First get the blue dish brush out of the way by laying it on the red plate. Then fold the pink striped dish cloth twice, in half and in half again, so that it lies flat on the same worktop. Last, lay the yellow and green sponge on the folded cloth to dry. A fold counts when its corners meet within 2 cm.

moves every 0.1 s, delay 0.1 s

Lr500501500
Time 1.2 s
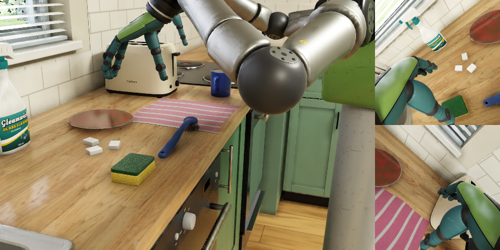C518 R483542591501600500404501527096t515488623i521606624m504606625r487607622l472604602e578530612 L471543466500600500597500474096t515512623i521394624m504394625r487393622l472396602e526530388

L501503500t500494501i500506501m500506500r500506500l500504502
L502507500t500489501i500511501m500512500r500512500l500509504
L503516500500501500500t500488501i500512501m500512500r500512500
L505526500500503500500t500487500i500512500m500512500r500512500l500504502
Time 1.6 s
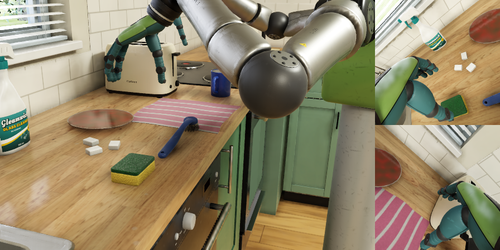C518 R483542591501600500404501527096t515488623i521606624m504606625r487607622l472604602e578530612 L471546466499600500596501473082t515502624i521405626m504404625r487404622l472403606e527533388

L508535501500503500500t500488500i500511500m500512500r500512500l500506503
L510539503500503500500t500488500i500511500m500512500r500512500l501510503
L512539508500504499500t500488500i500511500m500512500r500512500l501512502
L513534514501504499500t500493500i500502500m500501500r500505500l500509501
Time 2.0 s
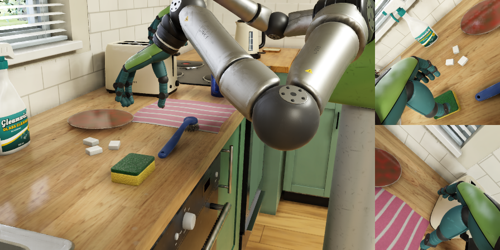C518 R483542591501600500404501527096t515488623i521606624m504606625r487607622l472604602e578530612 L475562468500600500595500468053t515487624i521419626m504419625r488419622l473414609e534546388

L515528521502503499500t501479497i500510499m500504499r500504500l500507500e502503500
L516521527503501499500t500499500i500503500m500503500l500503500
L517515533504501499500t500493499i500507499m500505499l500503500
L517509537504501499500t499508501i500498500m500502500
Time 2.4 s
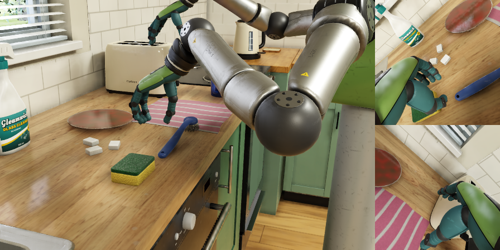C518 R483542591501600500404501527096t515488623i521606624m504606625r487607622l472604602e578530612 L482572479502600504594500466038t515478624i521426625m504423625r488423622l473420609e531545390

L517506538504501498500e475502519
L518505541504500498500
L519505542504501498500
L517504538504501499500
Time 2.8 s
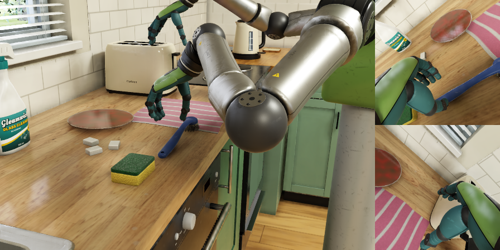C518 R483542591501600500404501527096t515488623i521606624m504606625r487607622l472604602e578530612 L491575499504599510594500465043t515482624i521424625m504424625r488423622l473421609e521552402

L513503529503501499500
L508502518
L504502509501500500500
L502501503
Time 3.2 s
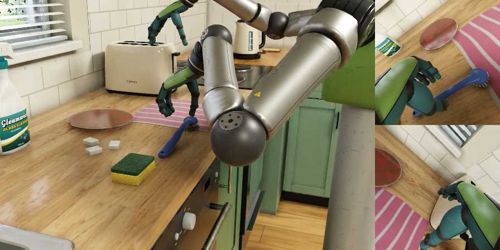C518 R483542591501600500404501527096t515488623i521606624m504606625r487607622l472604602e578530612 L494575506505599513593500464044t515482624i521424625m504424625r488423622l473421609e519561411

L501500501
hold
hold
L500503500t500496500i500504500m500504500r500504500l500504500
